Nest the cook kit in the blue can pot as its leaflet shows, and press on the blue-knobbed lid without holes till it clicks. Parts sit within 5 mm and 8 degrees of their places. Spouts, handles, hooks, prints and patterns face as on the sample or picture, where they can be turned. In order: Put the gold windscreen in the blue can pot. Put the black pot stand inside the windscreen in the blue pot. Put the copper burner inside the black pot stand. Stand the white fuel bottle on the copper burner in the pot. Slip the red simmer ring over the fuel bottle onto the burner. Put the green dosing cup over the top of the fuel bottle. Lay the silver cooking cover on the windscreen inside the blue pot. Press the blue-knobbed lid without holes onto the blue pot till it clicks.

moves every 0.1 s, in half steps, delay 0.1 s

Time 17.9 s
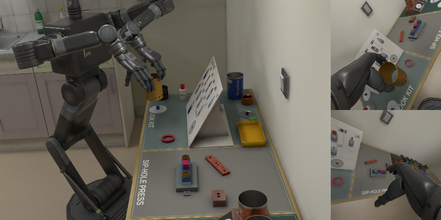C527 R462656611500600501586500448096t515488623i521606624m504606625r487607622l472604602e362617613 L470670678500600500415500553072t515496625i524409625m506409625r490458556l478459551e487608760

L519382515e488450532
L522384519e487454534
L531388525e490460537
L537390530
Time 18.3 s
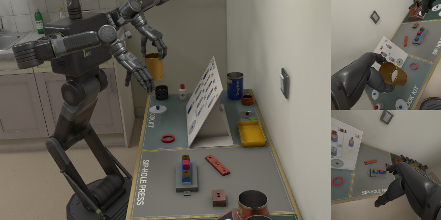C527 R462656611500600501586500448096t515488623i521606624m504606625r487607622l472604602e362617613 L474647680500600500415500553072t515496625i524409625m506409625r490458556l478459551e485598767

L551400538
L560412547
L575438558
L587460565
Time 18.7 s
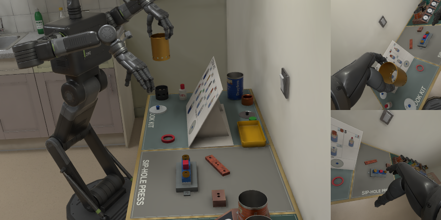C527 R462656611500600501586500448096t515488623i521606624m504606625r487607622l472604602e362617613 L483627687500600500415500553072t515496625i524409625m506409625r490458556l478459551e484593776

L594484569e513518567
L598496570e513522567
L596502569e512526560
R499496502 L596504569e511530558
